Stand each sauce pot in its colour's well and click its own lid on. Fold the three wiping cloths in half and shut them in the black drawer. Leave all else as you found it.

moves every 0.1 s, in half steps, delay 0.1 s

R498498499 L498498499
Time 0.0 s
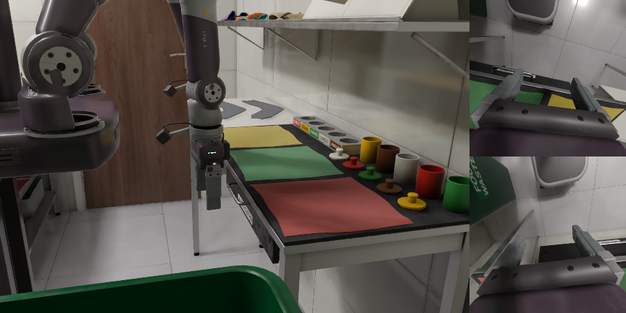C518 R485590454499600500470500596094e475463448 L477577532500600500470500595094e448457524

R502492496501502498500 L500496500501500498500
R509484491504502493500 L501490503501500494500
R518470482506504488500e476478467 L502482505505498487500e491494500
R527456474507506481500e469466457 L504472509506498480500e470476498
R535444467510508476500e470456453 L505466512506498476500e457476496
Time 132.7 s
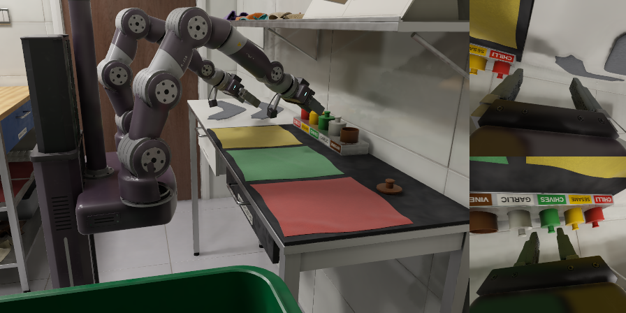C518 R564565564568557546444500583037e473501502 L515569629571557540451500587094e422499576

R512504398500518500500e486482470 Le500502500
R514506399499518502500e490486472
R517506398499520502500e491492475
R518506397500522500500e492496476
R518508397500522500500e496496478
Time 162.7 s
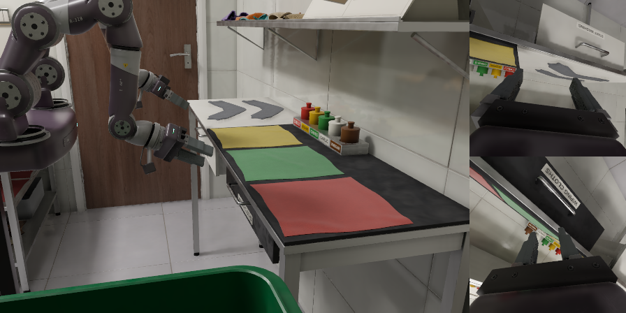C518 R482585507587544524450573547042e432489493 L453569620573557536456500590094e384473586

R498528490472490485500
R498528490472488485500
R497528492473488486500
R497526492473490486500
R498526490471490487500
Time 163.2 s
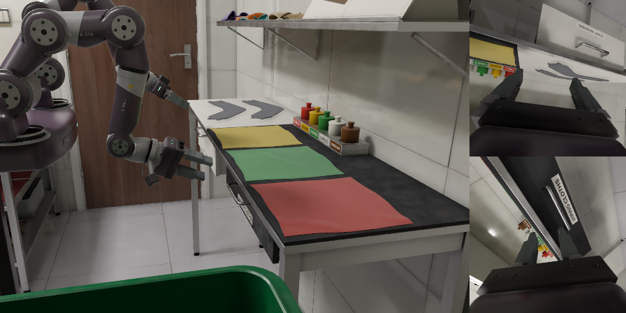C518 R482593505590538522457588521042e438501494 L453569620573557536456500590094e384473586

R500528491471490487500
R504538495475490487500
R511542500480492487500
R513538501485494489500
R510528502490496493500
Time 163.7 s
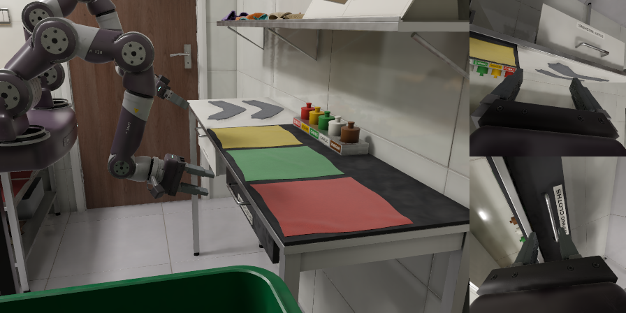C518 R484602504592532522468595497042e442515494 L453569620573557536456500590094e384473586

R504514502
R500502500498500499500
R498498499
hold
R500498500
R508502501
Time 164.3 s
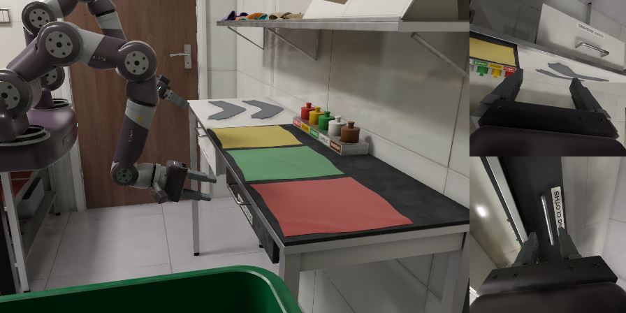C518 R485605504592531522470595493042e444520494 L453569620573557536456500590094e384473586

R522506505
R538512508
R552514512
R556516512
R553516513
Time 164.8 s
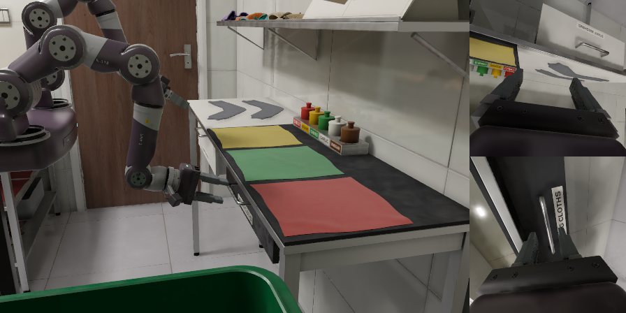C518 R495609507593531522470595493042e445522494 L453569620573557536456500590094e384473586

R540512509
R524506504
R510502502
hold
hold
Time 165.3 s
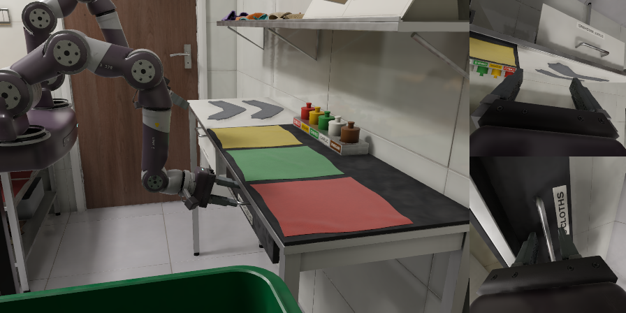C518 R503611509593531522470595493042e447524495 L453569620573557536456500590094e384473586

hold
R498498499500500500460
R498498499500500500460
R498498499500500500468
hold
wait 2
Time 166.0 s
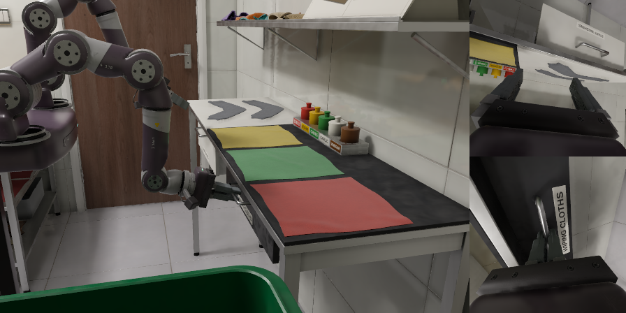C518 R503612509592531522470595492010e447524495 L453569620573557536456500590094e384473586

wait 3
R501496498
R501494498
hold
hold
R497494497
R489494495
R477494492502500501500
R465496491
R453496488501500503500
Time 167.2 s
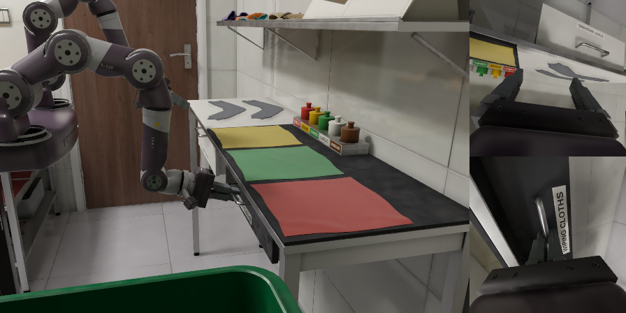C518 R502612508592532522469595492010e446524495 L453569620573558536456500590094e384473586

R445496486500500504500
R445498486500500509500
R447498487500500511500
R447500487498500514500
R445500486499502517500
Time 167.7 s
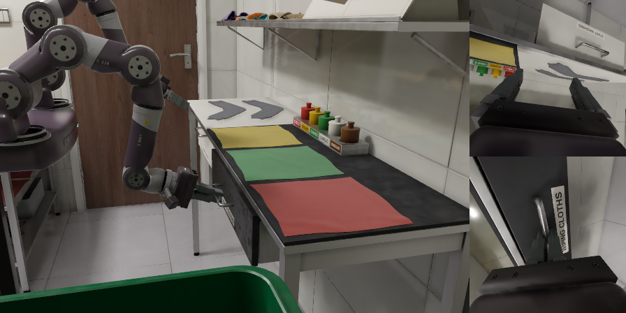C518 R489612505590537522464593490010e445522494 L453569620573557536456500590094e384473586

R445500486499502517500e499478497 Le500502500
R447502487499500517500
R447502487498500519500
R447504487498500519500
R448504488498500519500
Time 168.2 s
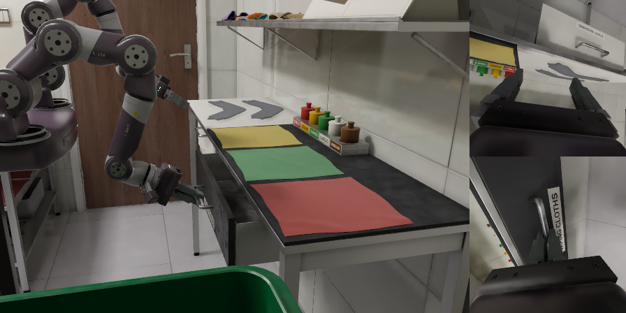C518 R476612502584551520451586487010e443515494 L453569620573557536456500590094e384473586

R450504489498500519500
R457504489500500515500
R464504493501500513500
R474504495
R482504496501502507500
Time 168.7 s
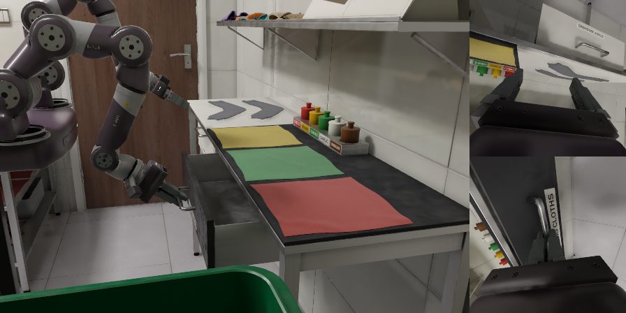C518 R465612499577562518440579484010e441511493 L453569620573557536456500590094e384473586

R487504499
hold
hold
R492504499
R487504499502500505500
R484504497501500507500
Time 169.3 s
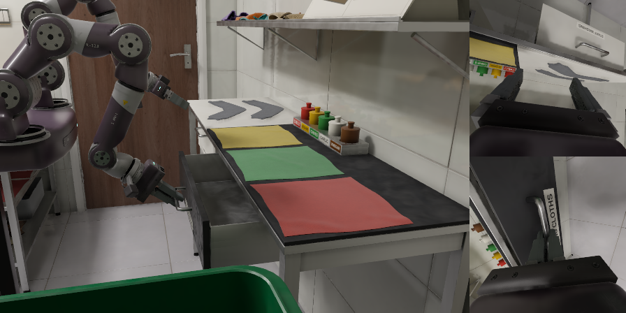C518 R464612499575563517439577484010e441510493 L453569620573557536456500590094e384473586

R484504497500500509500
R482504496500500509500
R482502496500500509500
R480502495500500509500
R482502496500502509500
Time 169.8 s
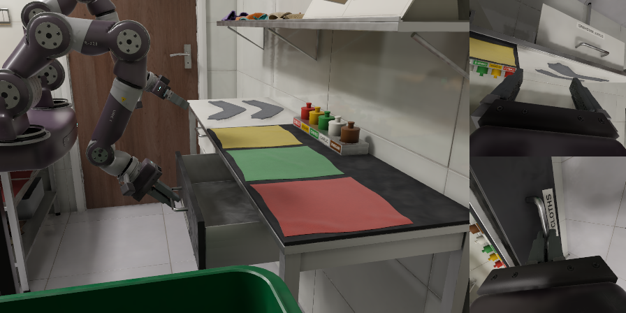C518 R461612498572567517435574483010e440508493 L453569620573557536456500590094e384473586

R482502496500502509500
R482502496500500509500
R482502496502500510500
R482500496502500510500
R482500496500502509500
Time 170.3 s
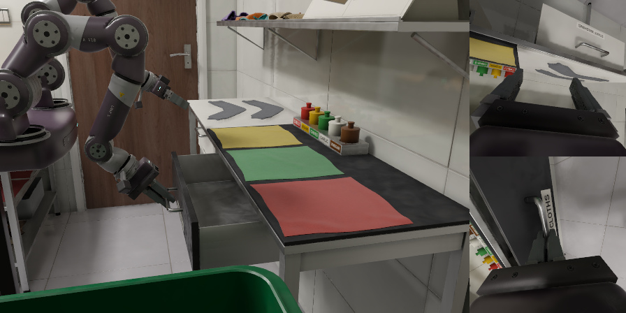C518 R458612498568572516430569482010e440505492 L453569620573557536456500590094e384473586

R482500496501502507500
R482500496501502507500
R482500496500500509500
R482500496500500509500
R482500496501502507500
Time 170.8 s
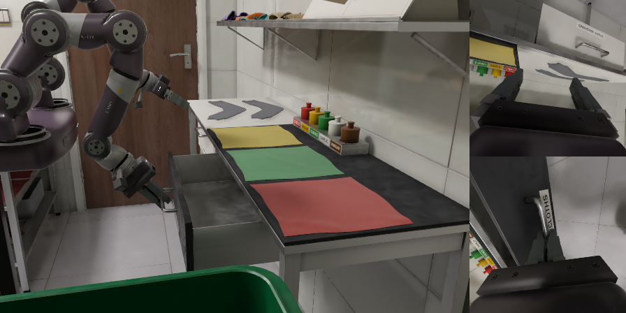C518 R454613497563576515426565481010e439503492 L453569620573557536456500590094e384473586

R482500496501502507500
R482500496500502509500
R482500496500502509500
R482500496500502509500
R482500496501502507500
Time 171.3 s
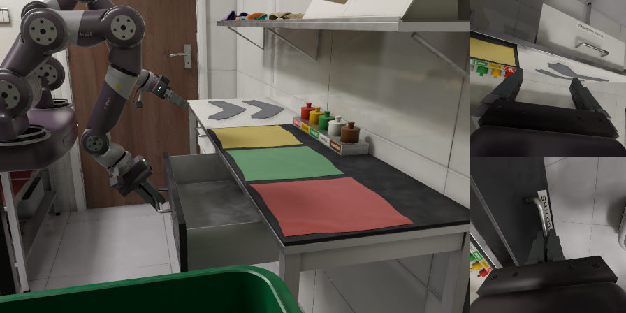C518 R451613496559580513423560480010e438501492 L453569620573557536456500590094e384473586

R480500495501502507500
R480502495500502509500
R482502496500502509500
R482502496500502509500
R482502496500500509500
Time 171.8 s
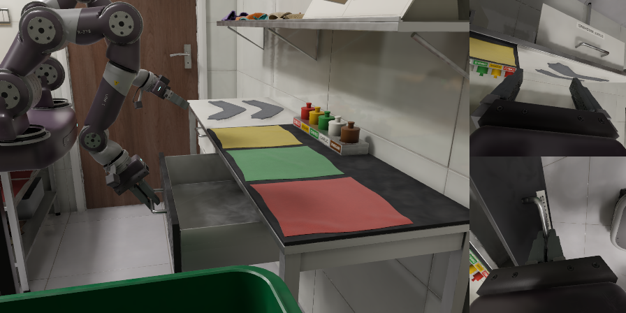C518 R447613495554583512419555480010e437499492 L453569620573557536456500590094e384473586

R482502496502500510500
R482502496500502509500
R482502496500502509500
R482502496500502509500
R482502496501502507500
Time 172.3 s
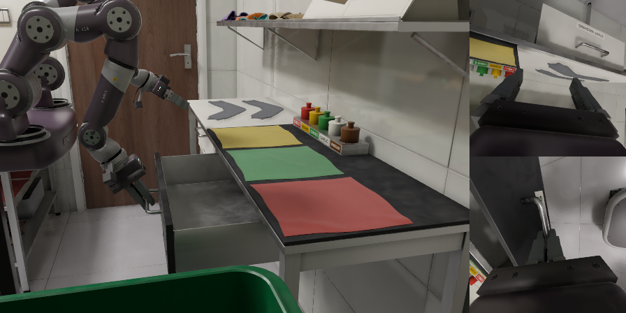C518 R444613494549586511416550479010e436497492 L453569620573557536456500590094e384473586

R480502495501502507500
R482502496501502507500
R482502496
R482502496502502505500
R482502496501502507500
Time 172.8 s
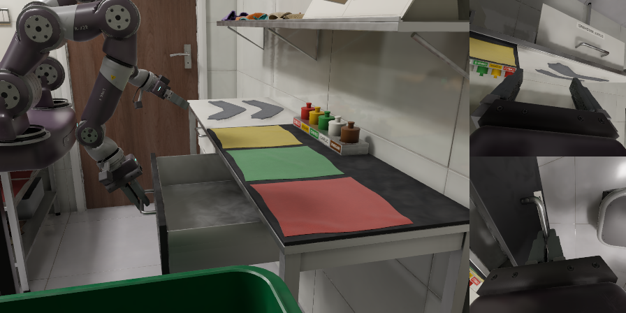C518 R441613493546588510414547478010e436496492 L453569620573557536456500590094e384473586

R484502497
R482502496502502505500
R482504496501502507500e495498496
R482504496e494496495
R482504496502502505500e494498495 Le504498502
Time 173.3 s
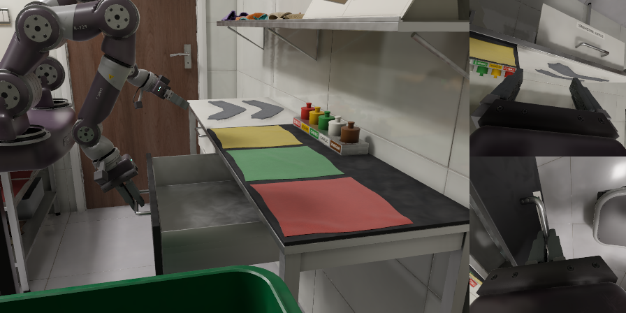C518 R438613493543590510413544478010e435495491 L453569620573557536456500590094e383473586

R482504496502502505500e495500496
R484504497501502507500e499500497
Re499500497
hold
hold
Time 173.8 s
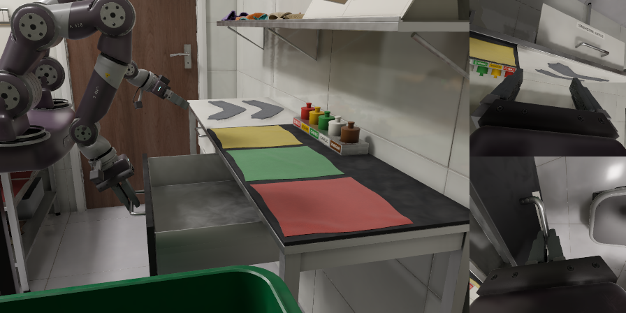C518 R435613492540591509412541478010e433495491 L453569620573557536456500590094e384473586

hold
R497502501502502501518
R498500499
R500498500
R502498501
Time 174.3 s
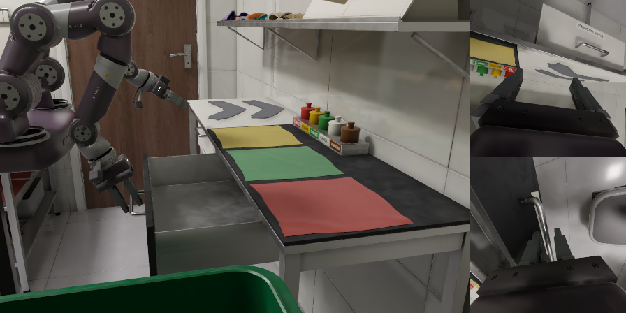C518 R434613492540591509411541478028e433495491 L453569620573557536456500590094e384473586

hold
hold
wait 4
R498502499
hold
hold
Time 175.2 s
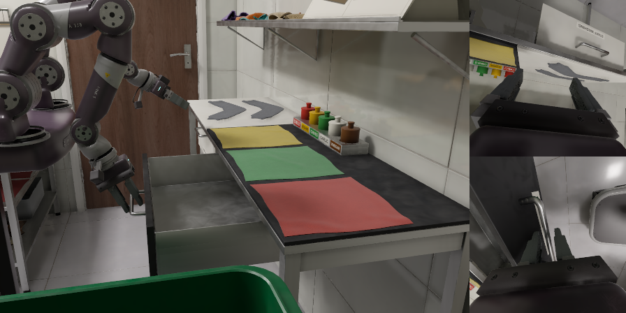C518 R435613492540591509411541479028e433495491 L453569620573557536456500590094e384473586

hold
R494488499
R488476497499500502500e478470495
R484464497500500504500e460450491
R483456499499500506500e445436491
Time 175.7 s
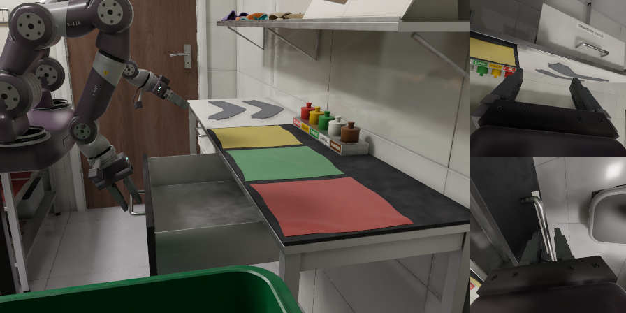C518 R434611492539591509411541479028e431492490 L453569620573557536456500590094e384473586

R488454503496500514500e434428495
R492458507495498522504e433430498
R501462513493498525500e439442499
R507466519493500525510e448456503
R512470523494500524500e470472508
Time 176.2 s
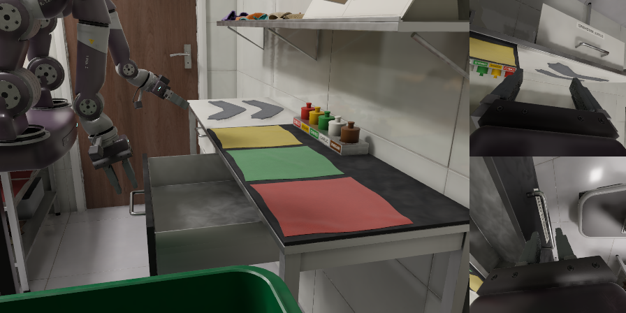C518 R431600494526596506406527477032e415475489 L453569620573557536456500590094e384473586

R515474526495500522507
R515478531496500523500
R516482529495500522500
R514484522494500517503
R508488517498500510500
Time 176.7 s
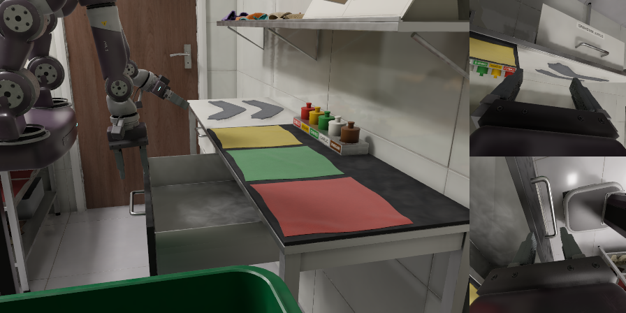C518 R435594501505600502403505477049e414469493 L453569620573557536456500590094e385472587

R502492510499500506500
hold
hold
hold
hold
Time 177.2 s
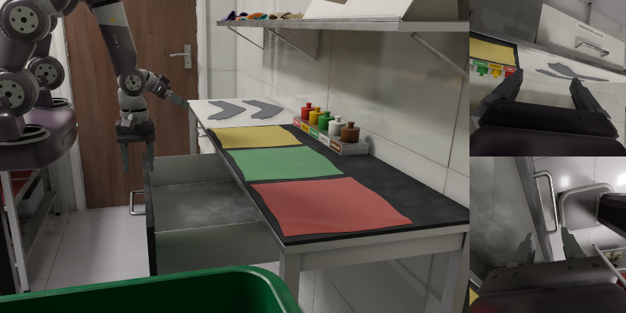C518 R437592503499600500403499477052e414469494 L453569620573557536456500590094e384472587

R498496499 L498494499
R498486499e500486500 L498484499e500486500
R498472499e502472501 L498472499e502472501
R498458499e500460500 L498458499e500460500
R498448499e493452497 L498448499e495452498
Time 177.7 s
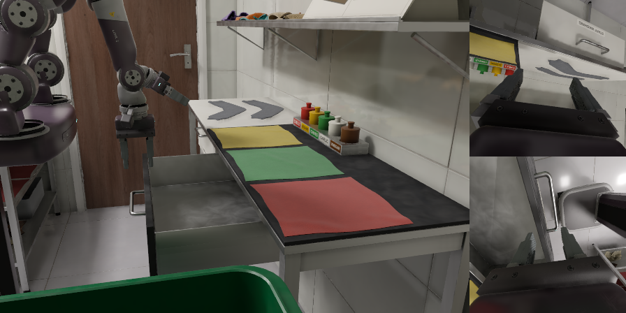C518 R437588503499600500403499477052e414466494 L453565620573557536456500590094e384469586

R498444499e491450496 L496444498e493450497
R498452499e498454499 L496452498e498456499
R498456499e500458500 L498454499e500458500
R498458499e500458500 L500456500e500458500
R498458499e502458501 L500458500e502460501
